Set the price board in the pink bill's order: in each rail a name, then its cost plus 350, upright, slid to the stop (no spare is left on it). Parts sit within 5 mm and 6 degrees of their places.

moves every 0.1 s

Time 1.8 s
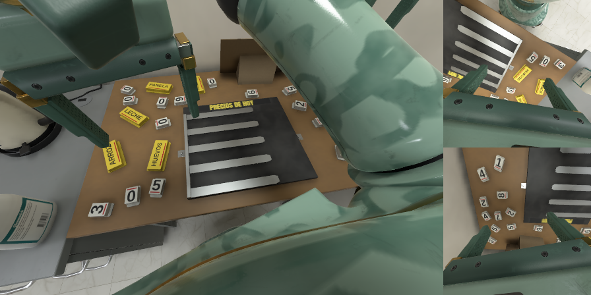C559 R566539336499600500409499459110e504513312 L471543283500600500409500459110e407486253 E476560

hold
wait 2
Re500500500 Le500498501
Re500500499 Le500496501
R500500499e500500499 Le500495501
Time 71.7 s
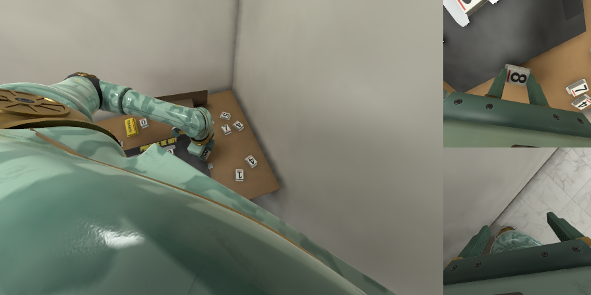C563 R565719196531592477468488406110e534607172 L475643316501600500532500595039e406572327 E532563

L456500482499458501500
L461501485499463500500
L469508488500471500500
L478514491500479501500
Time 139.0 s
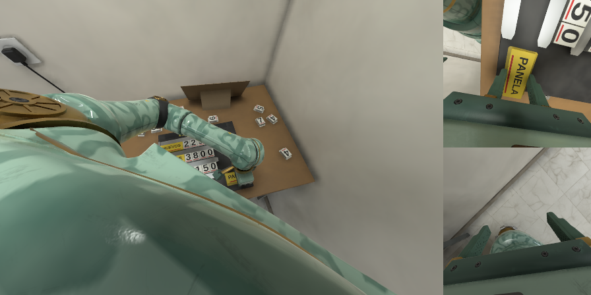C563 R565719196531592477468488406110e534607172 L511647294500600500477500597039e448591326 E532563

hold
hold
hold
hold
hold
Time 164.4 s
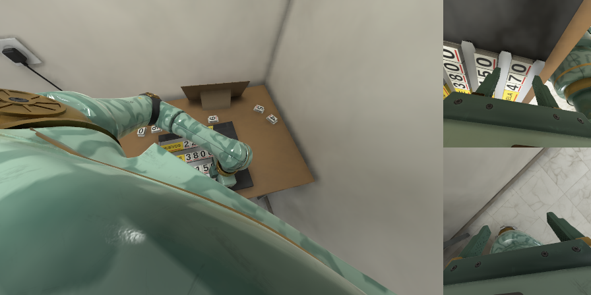C563 R564719196531592477468488406110e534608172 L487647291472596492530500404063e439588328 E532563

L460500527501465497500
L452501533502457497500
L447501537503452497500
L444501539504450497500
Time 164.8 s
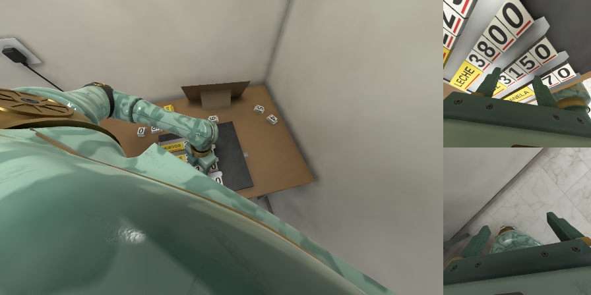C563 R565719196531592477468488406110e534608172 L472647301483597482572500431063e409577325 E532563

L442500540505449498500
L442500540505449499500
L443500540505449500500
L443500540506449501500
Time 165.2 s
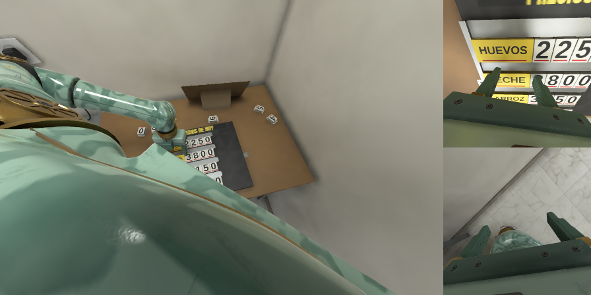C563 R565719196531592477468488406110e534608172 L445647320501599484600500508063e386553317 E532563

L443500540505449502500
L443500540505449503500
L443500539504449504500
L444500538504450504500
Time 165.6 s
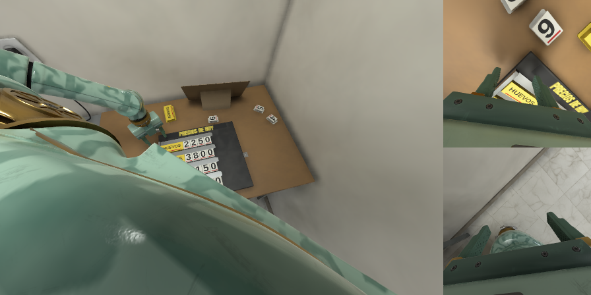C563 R565719196531592477468488406110e534608172 L420647337506600494567501574063e380538312 E532563

L447500536503453505500
L453501532502458505500
L464505525501468504500
L474509518500477503500
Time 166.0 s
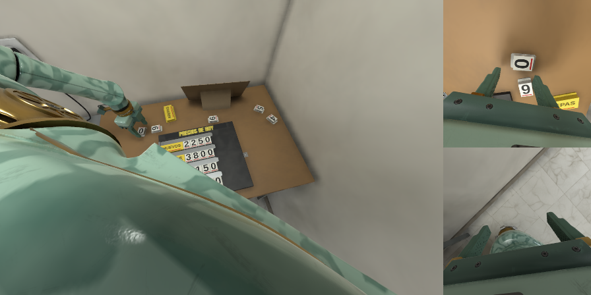C563 R565719196531592477468488406110e534608172 L402647349502600500517500599063e379536311 E532563

L486507509500488502500
hold
hold
L501500499
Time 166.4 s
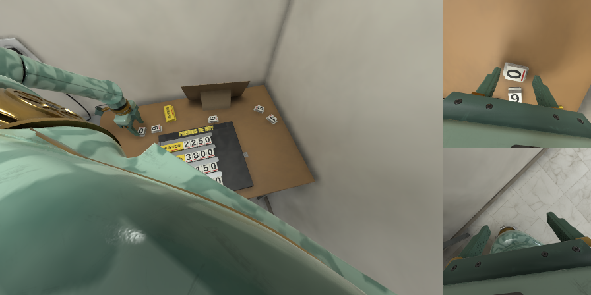C563 R565719196531592477468488406110e534608172 L397649353500600500501500600063e380538312 E532563

L500500500500500500500
hold
L501503499
L503510497
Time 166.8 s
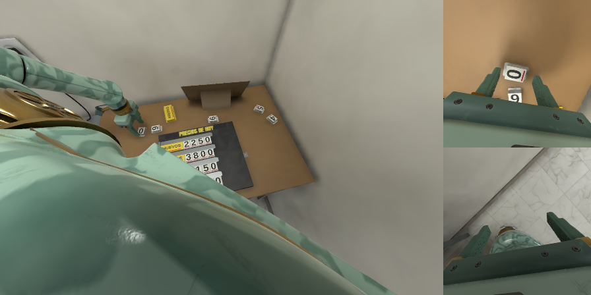C563 R565719196531592477468488406110e534608172 L397650353500600500501500600063e380539312 E532563

L503512497
L501508499
L500504500500500500460
L500501500500500500460
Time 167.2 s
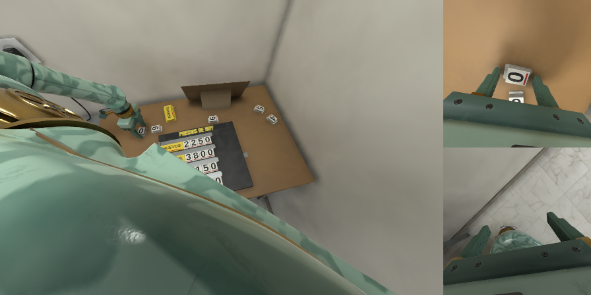C563 R565719196531592477468488406110e534608172 L398654352500600500501500600052e380542313 E532563

L500500500500500500460
L500499500500500500490
L500493500500500500490
L500481500500500500490
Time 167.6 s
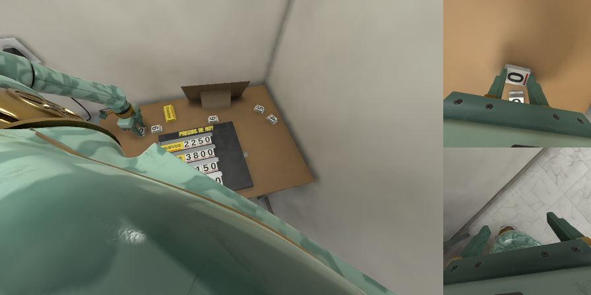C563 R565719196531592477468488406110e534608172 L398653352500600500501500600039e380541312 E532563

L508474496501506500500
L522476487500517500500
L538484478500529500500
L550492471500539499500
